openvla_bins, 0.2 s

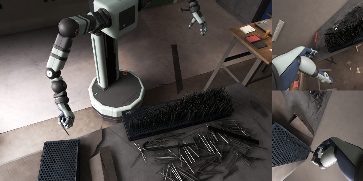R -351 180 1032, -38 92 1, 89 37 -26, 0, tips 15 32 91, 16 45 92, 6 37 57, -8 35 51. L 368 -369 1318, -4 64 76, -73 -54 42, 81, tips 13 10 103, 18 -89 104, 3 -89 105, -11 -90 102. Base. Camera 1161, 4 -65 -76

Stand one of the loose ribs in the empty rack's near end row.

140 146 137 132 126 128 0 128 128 128 128 128 128 128 128 128 128 128 128 128 128 128 128 128 128 255 128 128 128 128 128 128 128 128 128 128 128 128 128 128 128
